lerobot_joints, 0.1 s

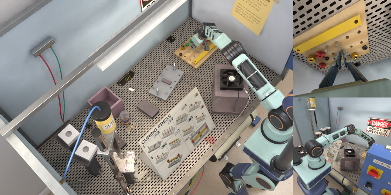R joints 9 73 -26 55 45 37 -35, 753 -249 47, 39 -7 -92, 16 99 0, 9. Torso joints 374. Base. Camera -116 819 1746, 42 -30 -86, -70 -71 -9
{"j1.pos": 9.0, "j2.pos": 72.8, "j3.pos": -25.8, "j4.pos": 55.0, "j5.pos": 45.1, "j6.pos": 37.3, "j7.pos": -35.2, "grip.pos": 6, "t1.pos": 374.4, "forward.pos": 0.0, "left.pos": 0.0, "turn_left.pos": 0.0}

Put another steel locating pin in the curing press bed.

{"j1.pos": 8.9, "j2.pos": 72.2, "j3.pos": -25.9, "j4.pos": 55.4, "j5.pos": 44.9, "j6.pos": 37.5, "j7.pos": -35.2, "grip.pos": 0, "t1.pos": 374.5, "forward.pos": -0.1, "left.pos": 0.0, "turn_left.pos": 0.0}
